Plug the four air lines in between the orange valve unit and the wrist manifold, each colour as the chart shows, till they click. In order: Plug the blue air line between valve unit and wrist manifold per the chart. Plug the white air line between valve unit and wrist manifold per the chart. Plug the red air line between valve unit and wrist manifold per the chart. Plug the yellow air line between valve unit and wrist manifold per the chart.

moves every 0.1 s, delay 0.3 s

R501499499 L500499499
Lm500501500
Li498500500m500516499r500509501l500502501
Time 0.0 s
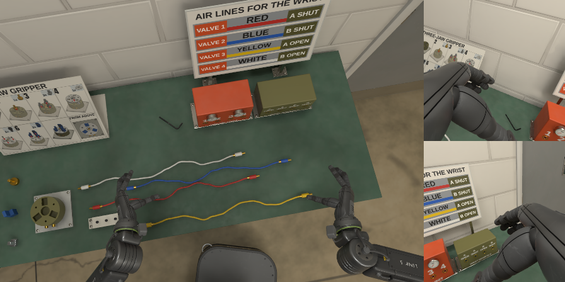C576 R573718274448564557562483576080t513490603i518589604m503589605r489590602l476588586e651703204 L451727274550558564576506435081t513510603i518411604m503411605r489410602l476412586e408737175

Li496500500m500537488r500536496l502520506
R500500498 Li496500500m501546468r502553473l505545497
L501499498m502534464r502542457l506551473
Lm501514474r502518463l503530461
Ll502509470
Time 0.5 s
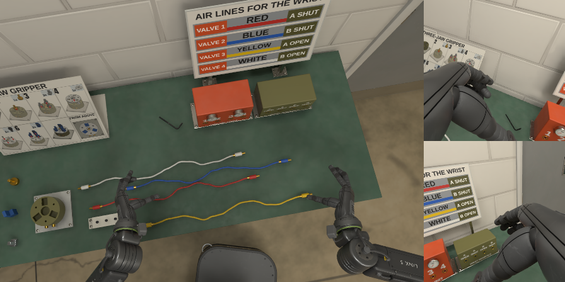C576 R573718274448564557562483576080t513490603i518589604m503589605r489590602l476588586e651703204 L451727274550558564576506435068t513510603i514411604m504449591r489449595l479436591e408736175

Lm500501495l500500489
Lm500500496r500500496l501500496
Rm500499500 Ll500499498
Ri498500500m500484499r500491501l500498501 Lr500500498l500500499
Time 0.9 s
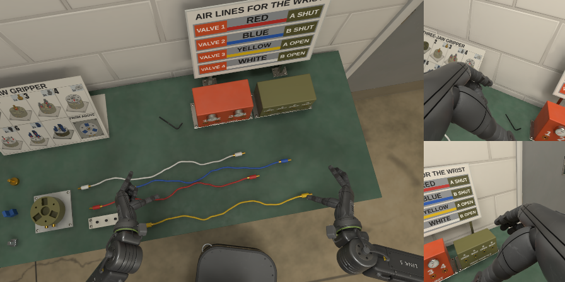C576 R573718274448564557562483576080t513490603i518589604m503589605r489590602l476588586e651703204 L451727274550558564576506435060t513511603i513412604m505463564r491467558l482468552e408736175

Ri496500500m500463488r500464495l502480506 Ll500500499
Ri496500500m501454468r502447472l505455497
Rm502466464r502458456l506449473
Rm501486474r502482464l503470461
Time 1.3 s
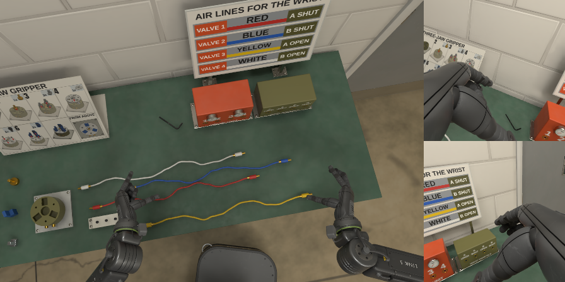C576 R573718274448564557562483576077t513490603i516589604m503570603r489575603l477581589e651703204 L451727274550558564576506435061t513511603i513412604m505463562r491467556l482468551e408736175

Rl501491470
Rm500499495l500500489
Rm500500496r500501496l501500496
B500500505
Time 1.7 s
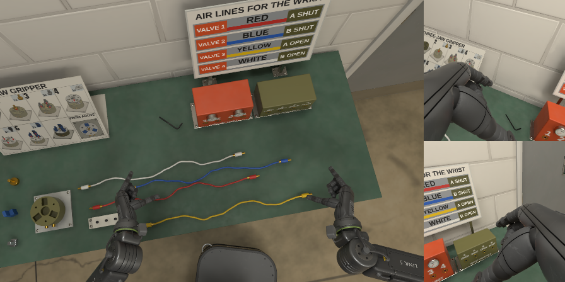C576 R573718274448564557562483576060t513489603i513588604m505537566r491533559l482532553e651703204 L451727274550558564576506435061t513511603i513412604m505463562r491467556l482467550e408736175

Rr500500498 B499502519
B497503538
B496504554
B496505564
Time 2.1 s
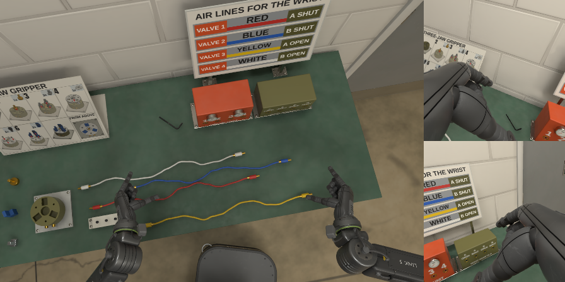C576 R571719275447564556561483577060t513489603i513588604m505537562r492534556l482532551e650703207 L449727272549558565577506437061t513511603i513412604m505463562r491467556l482467550e407736172

B496505566
B495505562
B496504551
B498503536
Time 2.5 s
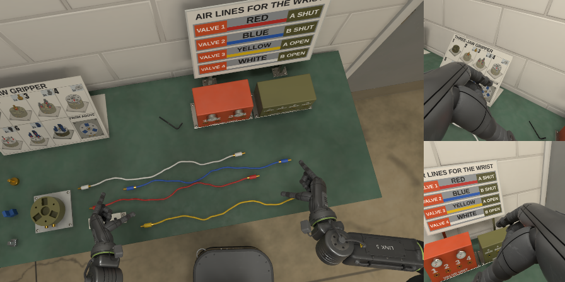C576 R547718278438564546547483586060t513489603i513588604m505537562r492533556l482532551e637703224 L428727255537558573587506451061t513511603i513412604m505463562r491467556l482467550e404737150

hold
R503500501
hold
hold
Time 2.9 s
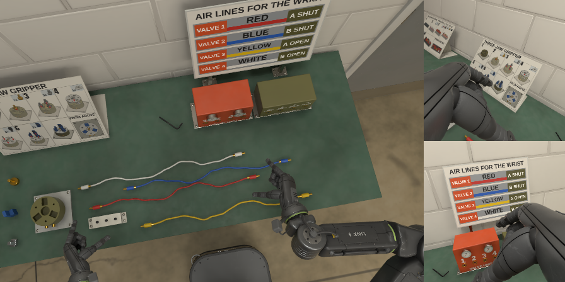C576 R532718278434564539538483591060t513489603i513588604m505537562r492533556l482532551e628703235 L416727243529558576592506460061t513511603i513412604m505463562r491467556l482467550e404736135

hold
hold
hold
hold
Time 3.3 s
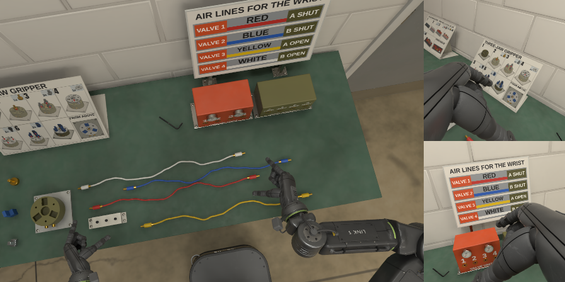C576 R533718279434564539538483591060t513489603i513588604m505537562r492533556l482532551e628703235 L417727243529558576592506460061t513511603i513412604m505463562r491467556l482467550e404737136

hold
hold
Le502508504
Le504518508
Le507526513
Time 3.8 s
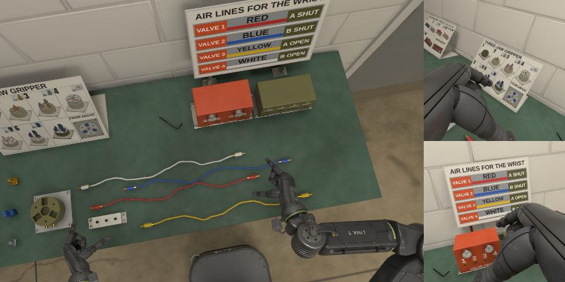C576 R533718279434564539538483591060t513489603i513588604m505537562r492533556l482532551e628703234 L417727243529558576592506460061t513511603i513412604m505463562r491467556l482467550e404736136

Rt500501500i499499500 Lt500499500i499501500e508529516
R504504501500499498500t500506501i499493501 L501504502499501502500t500494501i499507501
R507512504500498495500t500512501i500488501 L502510506497503505500t500488501i500512501
R512522508500497491500t500515501i500490500 L503519511495505508500t500485501i500510500
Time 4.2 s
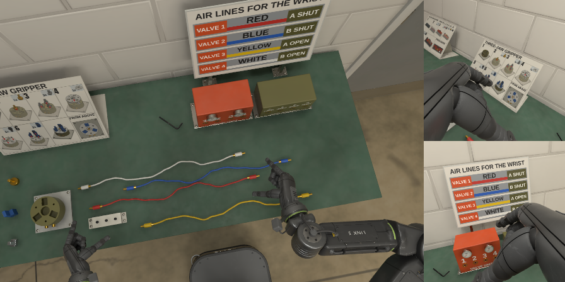C576 R533718279434564539538483591060t513489603i513588604m505537562r492533556l482532551e628703234 L416727243529558576592506460061t513511603i513412604m505463562r491467556l482467550e406743139

R516531511499496487500t500513500 L504526516492507512500t500487500e491484503
R520538514499496484500t500512500i500493499 L504533520490508515500t500488500i500507499e487477506
R522543516499495481500t500513500i500491500 L505538523489510518500t500487500i500509500e484470510
R523546517499494480500t500510500i500489500 L505540524488510519500t500490500i500511500e484471517
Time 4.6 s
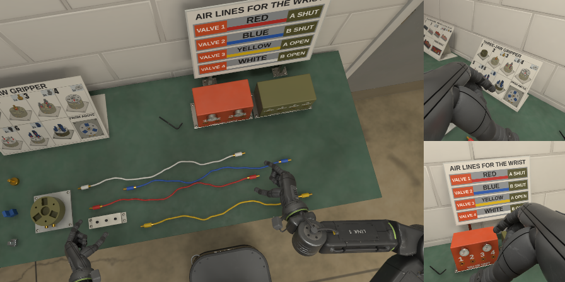C576 R536724281438569538534480592037t513505605i513573606m505537562r492533556l482532551e630705233 L417732246528563572589511456038t513495605i513427606m505463562r491467556l482467550e405744141

R523547517499494479500t500503500i500496500l500500499 L505541524488511519500t500497500i500504500e483465522
R523546517499494478500t500497500i500498500 L506540523488511519500t500503500i500502500e483459528
R521545516499494478500t500502500i500497500 L505539521487511520500t500498500i500503500e485463531
R520543515499494478500t501512498i501486497m500500499r500501499 L503538520487510520500t501488498i501514497m500500499r500499499l500500499
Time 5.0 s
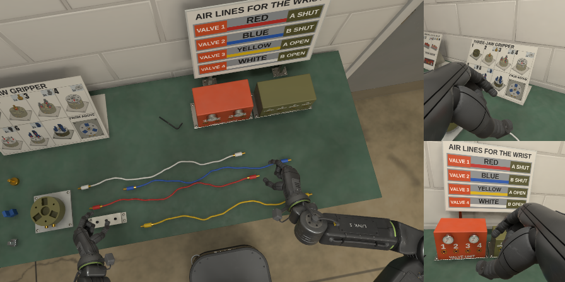C576 R542737286450580534525476594021t513517605i513563606m505537562r492533556l482532550e633708231 L418743253522575562582520446021t513483605i513437606m505463562r491467556l482467550e400735145

R519542514499494479500t500501500i500498500m501500500 L502537519487510520500t500499500i500502500m501500500
R518541513499494479500t499500500i499501500m500500501r500501500 L503536519487511520500t499500500i499499500m500500501r500499500l501500500
R517540513499494479500m500500501r500500501e493503508 L506535520487512520500m500500501r500500501
R517539513499494478500 L507534519488512520500l500500501
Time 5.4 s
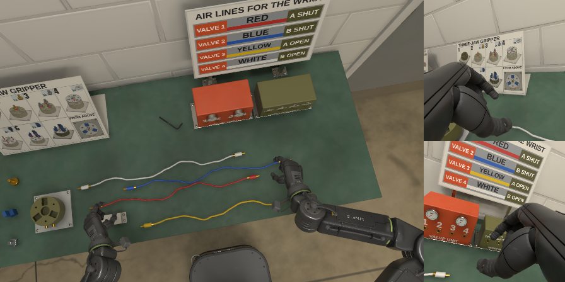C576 R550753292470591529511473596011t513522604i513555604m505537561r492534555l482532550e632711231 L419758260509587548568529433012t513478604i513445604m505463561r492466555l482467549e397729155

R516538512499494478500 L507534519488511520500
R515537511499494478500 L506533517488511519500
R514536510499494479500 L505532516488511519500
R513534510499493479500 L505531515488511519500
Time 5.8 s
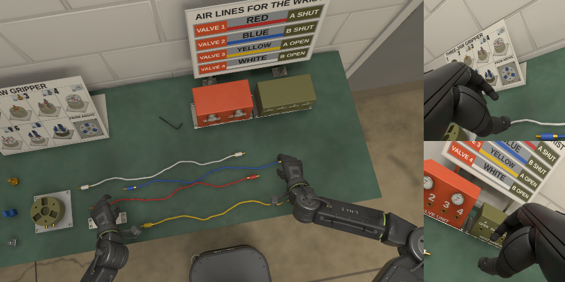C576 R555765295488596527500473596016t512519604i512559605m505537562r492534556l482532550e630712234 L420768266497593536554532422016t512481604i512441605m505463562r492466556l482467550e401741164

R512533509499493479500 L505530515488511520500
R511532509499494478500 L505529514488511520500
R510531508499494478500e480506515 L505528513487511520500
R510530508500494478500e479506515 L505527512487511519500
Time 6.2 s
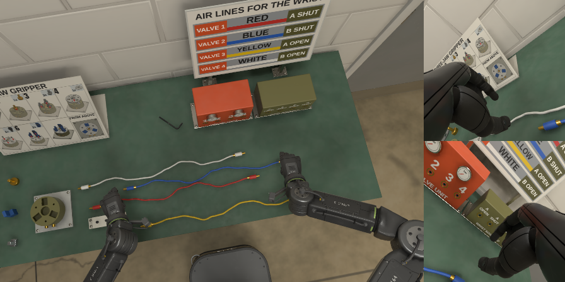C576 R560776299509596525487476596016t512519604i512559605m505537562r492534556l482532550e626715237 L421778271480595525537531412016t512481604i512441605m505463562r492466556l482467550e406748171

R509529507500494479500e478504515 L505526511488511519500
R508528506499494479500e478506514 L504526510488511519500
R507526505499494479500 L504525509488511520500
R506526505499494479500 L504524508488511520500
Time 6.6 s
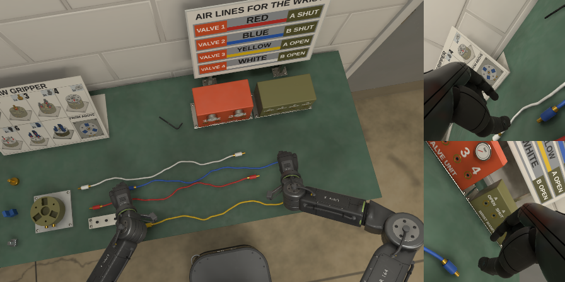C576 R564787302530592526475482595016t512519604i512559605m505537562r492534556l482532550e620717242 L422788275462591515520524405016t512481604i512441605m505463562r492466556l482467550e410752179

R506525504499494479500 L504523507488511520500
R505522504499494480500 L504520506489510518500
R504518502499495483500 L504517504490509515500
R503513501500496487500 L502512502492507512500
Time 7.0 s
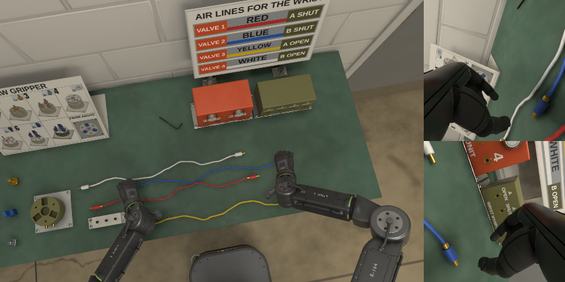C576 R568796304551582527464491593016t512519604i512559605m505537562r492534556l482532550e613719246 L422796279442581509502512401016t512481604i512441605m505463562r492466556l482467550e414755184

R502509500500497490500 L502509501494505509500
R501506500 L501505500496503506500
R501503499500499496500
hold
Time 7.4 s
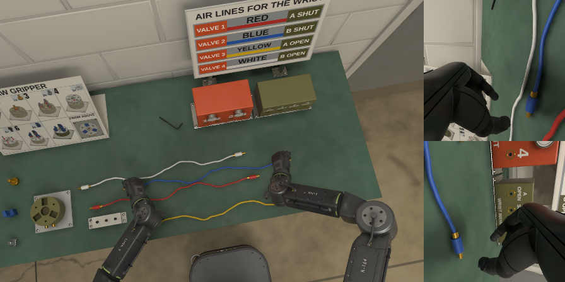C576 R569801305561573529459498591016t512519604i512559605m505537562r492534556l482532550e607722248 L423801280432573507493503400016t512481604i512441605m505463562r492466556l482467550e416756188

hold
hold
hold
hold
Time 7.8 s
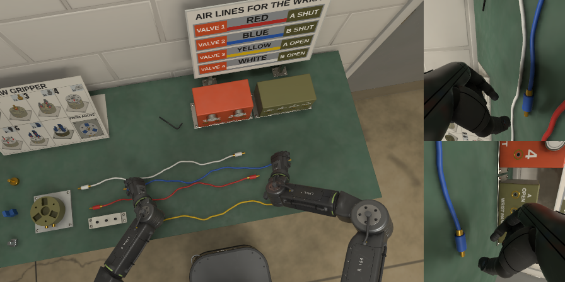C576 R569802306564570530458500591016t512519604i512559605m505537562r492534556l482532550e606723248 L423802280429570506491500400016t512481604i512441605m505463562r492466556l482467550e417756188

hold
R500499498 L501498498
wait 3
R500506500498500500500 L500507500498500500500
R499514500497500499500e490505503 L499515501497500500500
R498522501496499499500e486509504 L500523501496500500500
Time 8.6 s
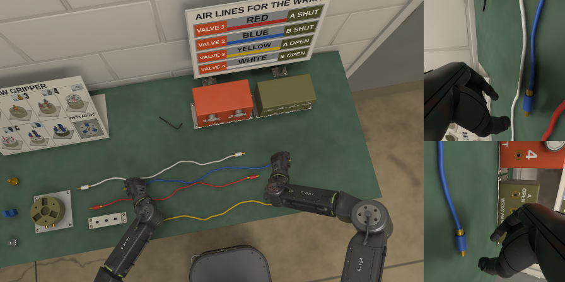C576 R569802305564571530458500591016t512519604i512559605m505537562r492534556l482532550e606723248 L423802280429571506491500400016t512481604i512441605m505463562r492466556l482467550e417756188

R498525500497499499500 L499526500496500500500
R499523500498499499500 L500524499
R500519499 L500520499
R500513499 L501514499
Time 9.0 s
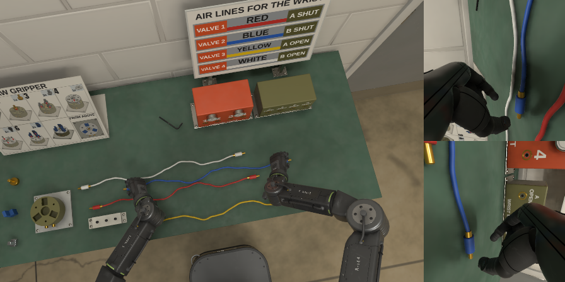C576 R569807306565571528457504590016t512519604i512559605m505537562r492534556l482532550e603725249 L423807280429571503491496400016t512481604i512441605m505463562r492466556l482467550e419758189

R500509499 L501510499
R500505499 L501506499
hold
R501501499
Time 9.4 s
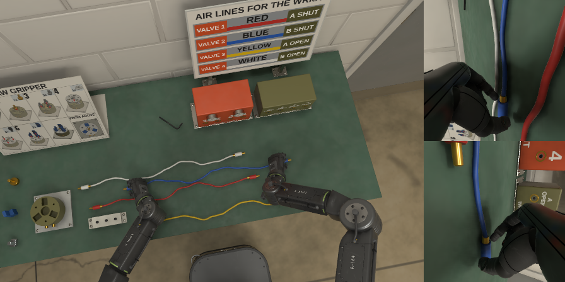C576 R568813306565571527457505590016t512519604i512559605m505537562r492534556l482532550e601728249 L423813280429571503491495401016t512481604i512441605m505463562r492466556l482467550e421760190

hold
Li501499500
hold
Rt500505500i500495500 Lt501495500i501504500
Lt500495500
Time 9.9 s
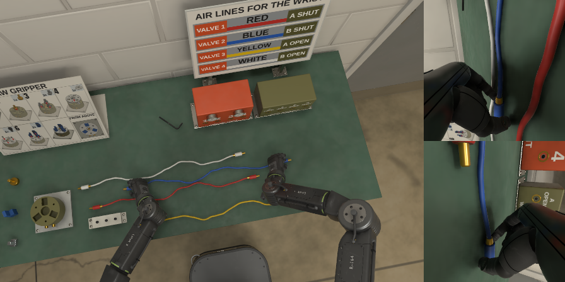C576 R569814306565571527457505590016t512519604i512559605m505537562r492534556l482532550e601729249 L423814280429571503491495401017t512481604i512441605m505463562r492466556l482467550e421760190

Rt500505500
Rt500504500i501494500 Lt500496500i501505500
Rt500503500i501494500
Rt500504500i501493500 Lt500496500i501506500
Rt500504500i501493499 Lt500496500i501507500
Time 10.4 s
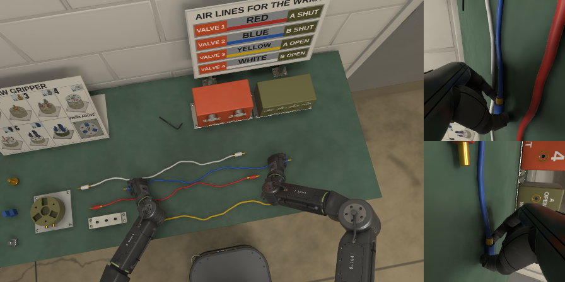C576 R569813306565571528457504590008t512526604i512556606m505537562r492534556l482532550e601729249 L423814280429571503491495401010t513475604i512442606m505463562r492466556l482467550e421760190

Rt500502500i501492499 Lt500496500i501507500
Rt501509497i502487496m500500499r500500499 Lt500496500i501508499
Rt502520491i504478490m500500497r500500497l500501498 Lt500496499i501509498
Rt504529486i506471484l501500498 Lt501485494i503519493m500500498r500500498l501500498
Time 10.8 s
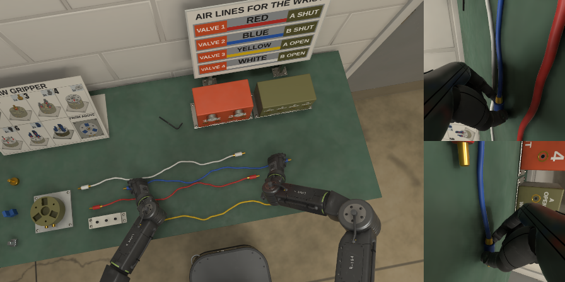C576 R569813306565571528457504590005t512527605i513552606m505537562r492534556l482532550e601729249 L423814280429571503491495401005t513471605i512445606m505463562r492466556l482467550e421760190

Rm500500497l501500498 Lt503475488i505528487m500500497
Ri505472486m500500497r500500498l501500498 Lt504472486i506530485r500500497l501500498
Ri505473486r500500498 Lm500500497l501500498
Rm500500497r500500498l500500498 Li506530485r500500498
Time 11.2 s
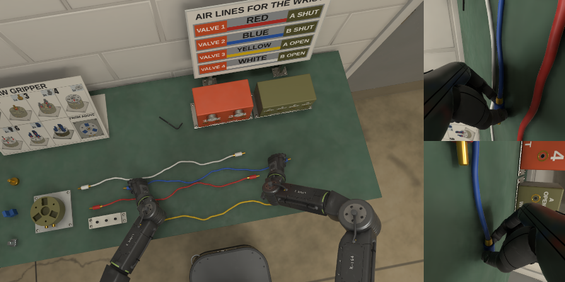C576 R569813306565571528457504590002t512529604i513550605m505537559r492534553l483533548e601729249 L423814280429571503491495401002t513470604i513448606m505463561r492466554l482467549e421760190

Lm500500497r500500498l500500498
Rm500500498r500500498l500500498 Lr500500498l500500498
Rm500500498r500500498
R500498499 L500498499m500500498r500500498l500500498
R500494499m500501498r500501498l500501499 L500494499
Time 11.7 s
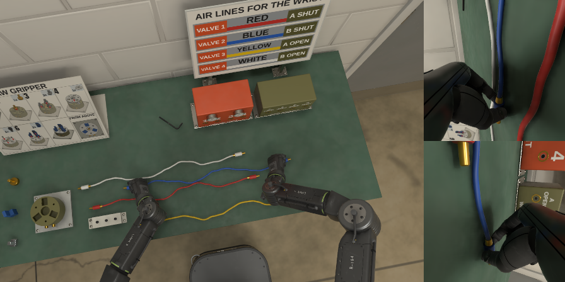C576 R569813306565571527457505590002t512529604i513550605m505537555r492534550l482533545e601729249 L423814280429571503491495401001t513469604i513448606m505463556r492466551l482467546e421760190

R500487500 L499487500
R500479501500499500500t503521491i503480491 L499479500500501500500t502476489i505527487m500500498r500499498l500499499
R500471501501498500500t503513496i502487496m500500499r500501499l500501499 L500471501501502501500t501484494i503519493
R500464502502496500500i501487495e511477500 L501464502502504501500t501488496i503516495m500499498
R499457503502494499500 L501457503502506502500r500499499l500499499
